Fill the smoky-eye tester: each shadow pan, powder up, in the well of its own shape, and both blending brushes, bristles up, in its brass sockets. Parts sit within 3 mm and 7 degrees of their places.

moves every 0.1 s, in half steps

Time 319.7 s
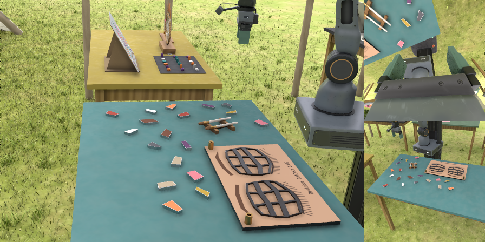C523 R563594663501600500507500600094e641527635

R500500500500500500460
R500504500500500500460
R498510499500502500460
R494530498500508500460
R491554499500514500465
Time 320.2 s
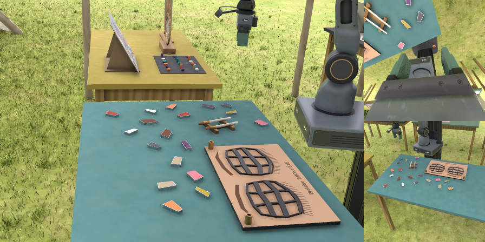C523 R562599663500600500510500599065e640527636

R488576497500518500500
R486592495500522500500
R484598494500524500500
R484600494500526500500
R484600494499526502500
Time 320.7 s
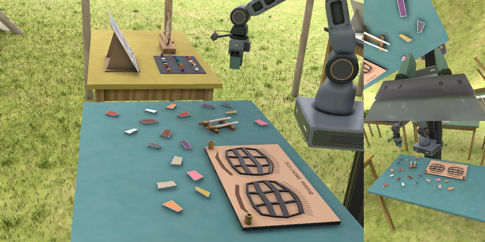C523 R558623662501600500531500595044e629530639

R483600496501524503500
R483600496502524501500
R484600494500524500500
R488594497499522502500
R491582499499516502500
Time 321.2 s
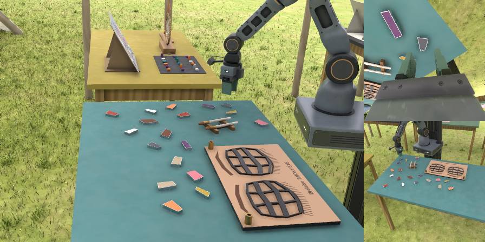C523 R555649661500600500550500587044e613537644

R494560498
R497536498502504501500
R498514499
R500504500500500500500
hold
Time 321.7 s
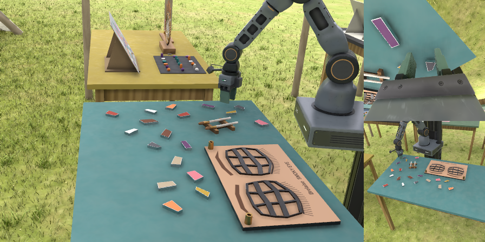C523 R554656660500600500552500585044e607541645

hold
R503498499
R507498497500498500500
R516500494
R535500487500494500500
R550500483500492500500
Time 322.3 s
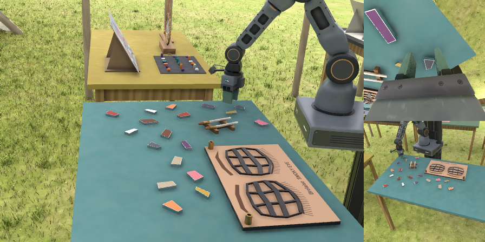C523 R558656659500600500550500586044e609539644

R550500483500492500500
R542500485500492500500
R526500491
hold
hold
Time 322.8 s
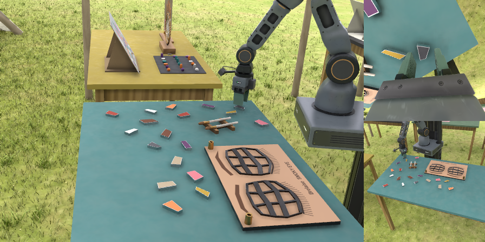C523 R567655656500600500546500589044e614536643

hold
R500510500500504500500
R499520502500506500500
R499526502500506500500
R499524502501504503460
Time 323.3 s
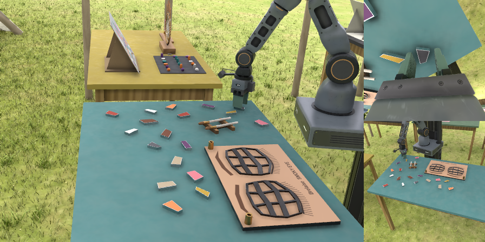C523 R566659656500600500549500587044e611538643

R500518500502502501460
R500512500500502500460
hold
hold
R500500500500500500466
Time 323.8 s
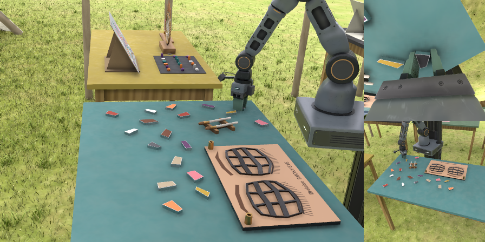C523 R566662656499600500550500587027e609539644

R500500500
hold
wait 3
R500492500
R500482500500498500500
R499466494500496500500
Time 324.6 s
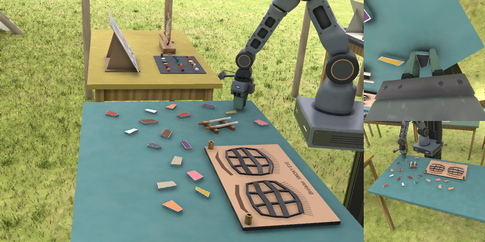C523 R566659656499600500549500587026e610538644

R497454483500490500500
R491460456500472500500
R487478426500454500500
R479492399500438500500
R476498382500428500500
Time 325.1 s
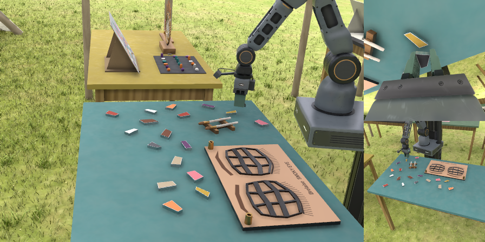C523 R563652639499600501514500599026e615535636

R475500377500422500500
R476500375498420499500
R474500374498422499500
R474500374499422502500
R474500374499422502500
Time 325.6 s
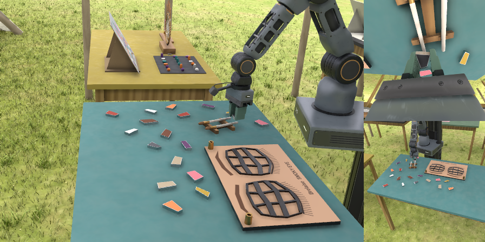C523 R556652607499600500446499584026e611538623

R476500375498420499500
R474500374498420499500
R473500371499420502500
R475500372499422502500
R474500374500422500500
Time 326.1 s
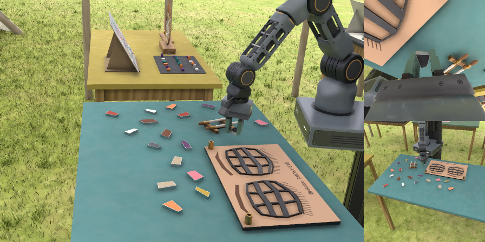C523 R550652574500600500404500529026e606545608

R473502378500424500500
R477504383499426502500
R482508408497442501500
R486512435497458501500
R491514467500478500500
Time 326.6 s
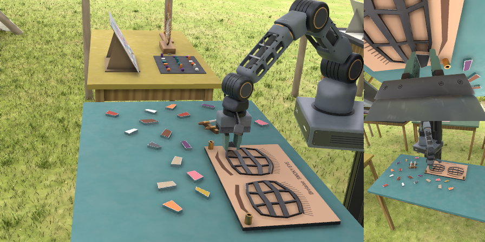C523 R545654550500600499403500477026e601556595

R496510485500490500500
hold
hold
hold
R502504501
R504508501
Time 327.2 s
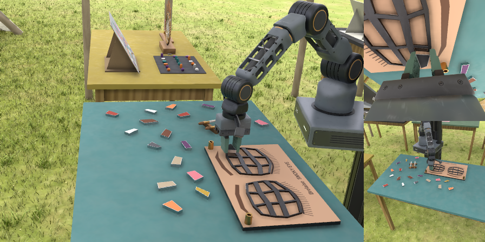C523 R545655550500600499403500475026e601558594

R506510499
R503508499
R502508501
R500506500
R500504500
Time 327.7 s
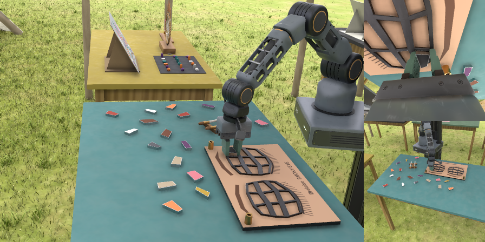C523 R546657550500600499403500476026e600558593

hold
hold
R500500500501500498510
R500500500501500498504
R500500500500500500500
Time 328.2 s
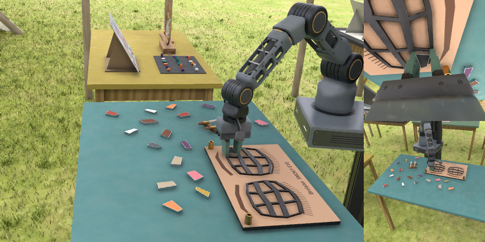C523 R546658549501600500403500476028e600559593

hold
hold
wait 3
R500492500
R499482502
R498464503
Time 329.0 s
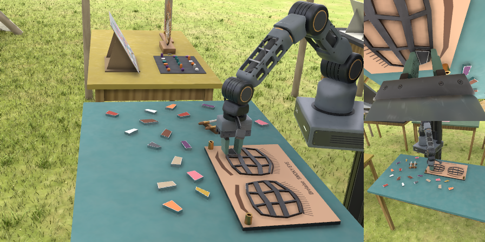C523 R546655550500600500403500476030e601558593

R492452504500500500507
R471460514500498500500
R444476525500496500500
R415492540500494500500
R398498547500494500500
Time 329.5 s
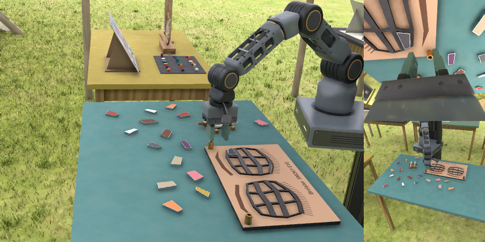C523 R533648556500600500404500472037e597559597

R390506552500494500500
R395514548500494500500
R422530537502494501500
R450542524
R475540512
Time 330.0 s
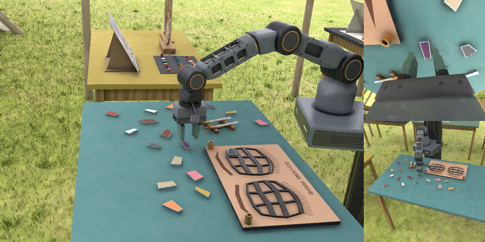C523 R512654565501600500405501468037e584576600

R491526503
R498512499499500502500
hold
hold
hold
R502506501
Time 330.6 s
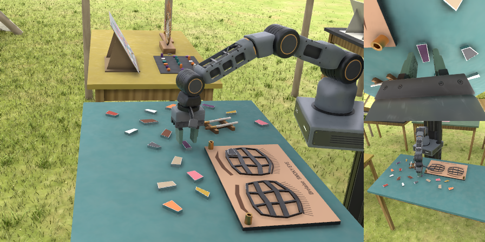C523 R512657565500600500405500468037e583578600

R502512501
R502516501
R500516500500500500463
R500512500
R500508500
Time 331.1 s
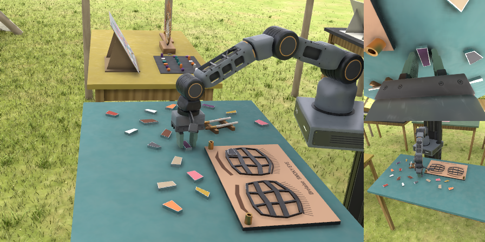C523 R512661565500600500405500468028e583580600

hold
hold
hold
hold
R500494500
R500484500
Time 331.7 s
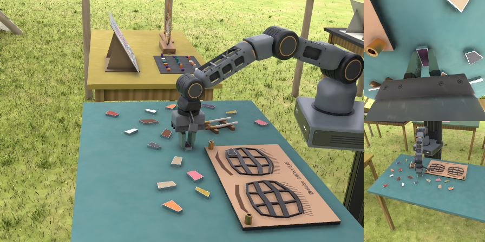C523 R512660565500600500405500468019e583580600

R502462501
R506446499
R523446494
R546456485501502498500
R576472477
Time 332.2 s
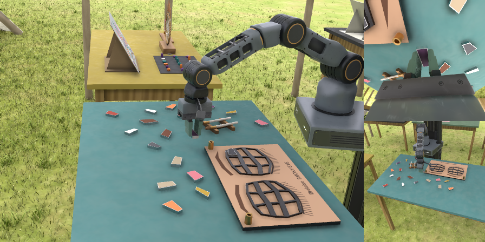C523 R518648564500600500405500469019e587570601

R598488469500502500500
R613498468500504500500
R616500467
R609504467499504497500
R598510469
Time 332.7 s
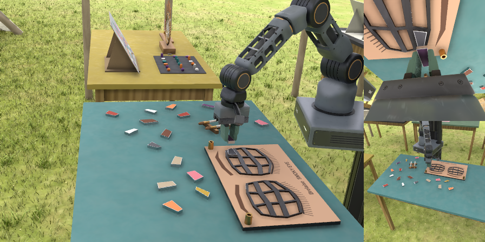C523 R547648555500600500404500472019e602553598

R573522477
R548530486500502500500
R521528495
R507518497500500500500
R500508500
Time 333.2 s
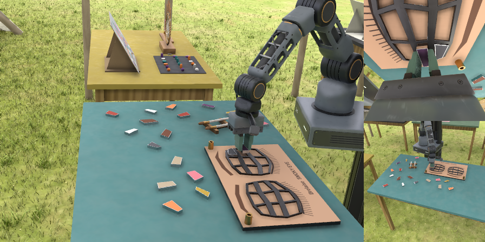C523 R555654553500600500404500473019e606551595

hold
hold
R499504502
R500510500
R500512500
R500510500
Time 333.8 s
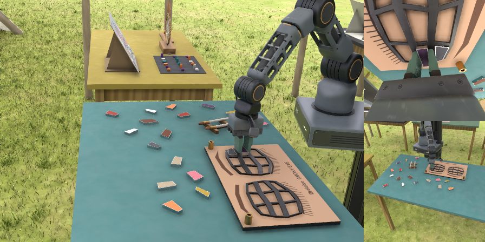C523 R555656553500600500404500473019e605552595

R500508500
R500508500
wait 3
R500500500500500500510
R500500500500500500505
hold
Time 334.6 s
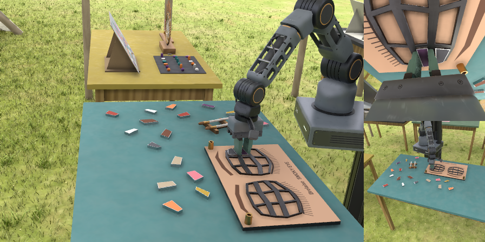C523 R555657553500600500404500473019e605553595

hold
hold
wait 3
R499496502
R499488502
R498478503500502500500
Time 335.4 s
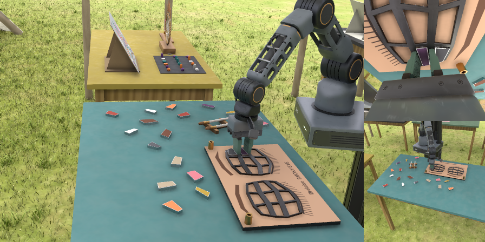C523 R555656553500600500404500473024e605552595

R495470511500504500523
R484476530500512500500
R470486552500522500500
R453494577500532500500
R445498593500538500500
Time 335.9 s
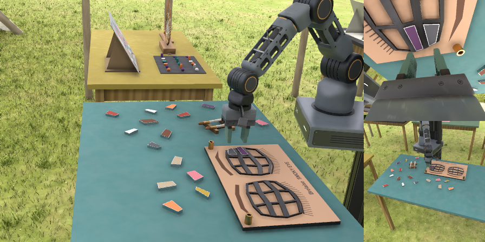C523 R549652563500600500401500487045e604549601

R440500604500542500500
R438500606500544500500
R437500607500544500500
R438500606500544500500
R438500606502542501500
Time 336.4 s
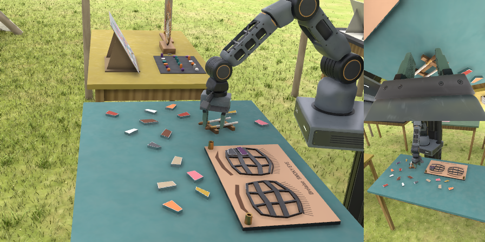C523 R533651590500600499403501526047e597550613

R440500604503542499500
R440500604502544501500
R438500606500544500500
R439502601500542500500
R445508593500538500500
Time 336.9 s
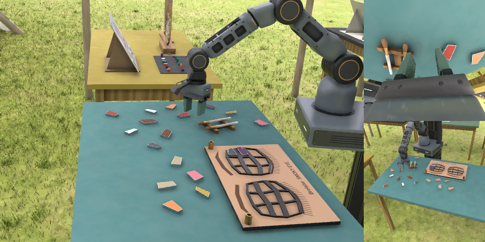C523 R517652617501600499421501561047e589557625

R459518571502528501500
R473524547502520501500
R484522523
R494516508
hold
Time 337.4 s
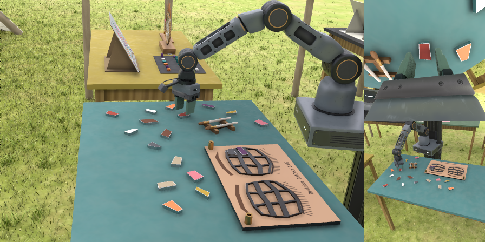C523 R510656628500600500431500573047e584563631

R501502498500500500500
hold
hold
R500506500
R500512500500502500500
R500518500
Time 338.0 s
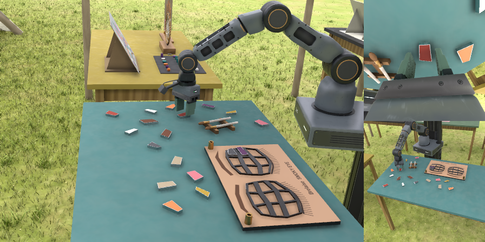C523 R511658628500600500432500573047e583564631

R498516499500502500460
R498512499500500500460
R500508500500500500460
hold
R502502501500500500460
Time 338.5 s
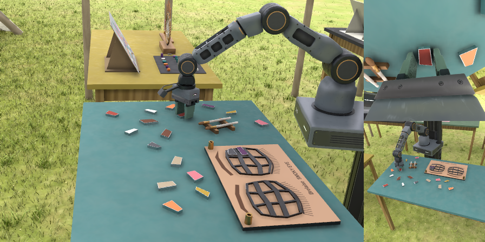C523 R511661628500600500432500573035e582566630

R500500500500500500465
hold
hold
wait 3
R500492500
R500484500
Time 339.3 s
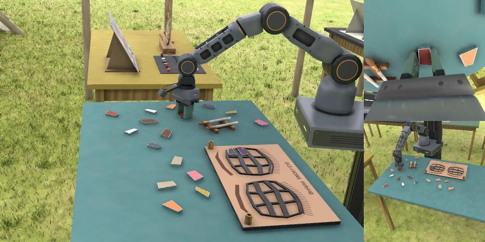C523 R511660628500600500432500573028e582566630

R502468497500502500500
R507458490500506500500
R517460468500520500500
R530474445500536500500
R542488420500552500500
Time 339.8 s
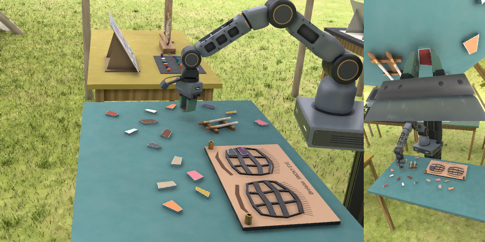C523 R514652622500600500443500582028e587559628

R550494404500562500500
R556500395500568500500
R557500394498570499500
R558500392498572499500
R557500391498572499500
